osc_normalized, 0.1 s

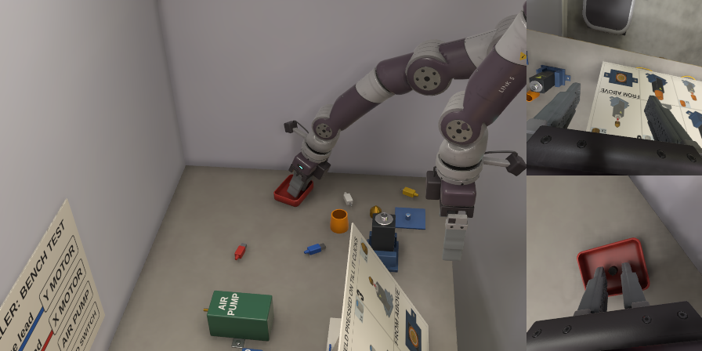R 650 -327 24, 36 -9 -93, -45 -89 -9, 24. L 336 98 298, 0 0 -100, 0 100 0, 94. Base. Camera 459 957 1088, 16 -77 -62, -99 -15 -7

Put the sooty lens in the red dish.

[0.000, 0.000, 0.000, 0.000, 0.000, 0.000, 0.49, 0.000, 0.000, 0.000, 0.000, 0.000, 0.000, -1.00, 0.000, 0.000, 0.000]
